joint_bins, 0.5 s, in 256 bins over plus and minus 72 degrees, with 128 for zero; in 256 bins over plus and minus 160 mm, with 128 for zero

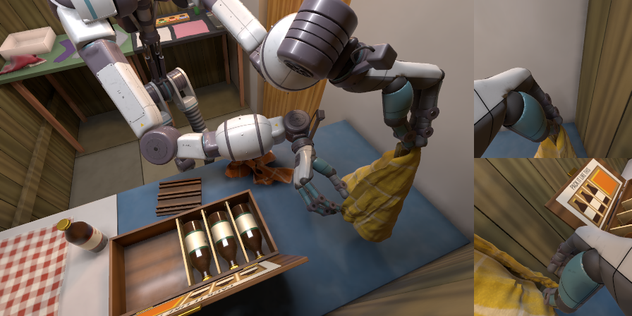R joints 54 8 -53 79 -42 -90 161, 879 -43 193, 97 0 -26, 0 -100 0, 31, tips 22 32 152, 30 82 154, 6 84 154. L joints 77 -3 -38 74 -20 -107 99, 920 4 422, 56 -1 -83, -29 -94 -18, 0, tips 20 -49 153, 31 -58 154, 6 -63 154. Torso joints 539. Base. Camera 898 -389 717, -47 40 -79, 70 71 -6

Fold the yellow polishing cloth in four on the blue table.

130 127 129 122 129 132 130 67 128 129 128 128 128 128 128 128 128 128 128 128 128 128 128 128 0 128 128 128 128 128 128 128 128 128 128 128 128 128
